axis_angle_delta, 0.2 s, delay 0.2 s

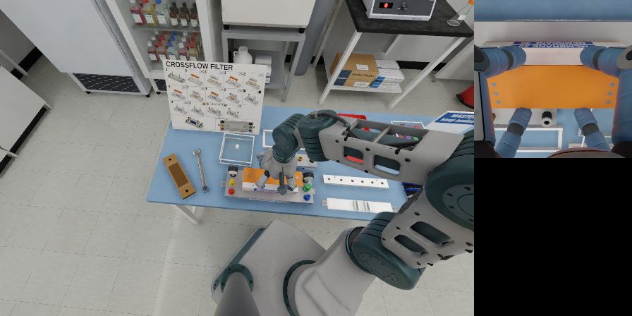R 256 286 128, 0 0 -100, 11 99 0, 83, tips 0 -51 158, 51 0 158, 0 51 158, -51 0 158. Base. Head 43 62. Camera -14 207 744, 34 32 -89, 69 -73 0

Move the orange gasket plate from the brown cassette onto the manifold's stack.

position: 0.0 0.0 -3.9; rotation: 0.98 -0.14 -0.13 0.1; gripper: 6.8; thumb: 0.0 0.1 0.0; index: -0.3 0.0 0.0; middle: 0.0 -0.3 0.0; ring: 0.3 0.0 0.0
base: 0.0 0.0 0.0
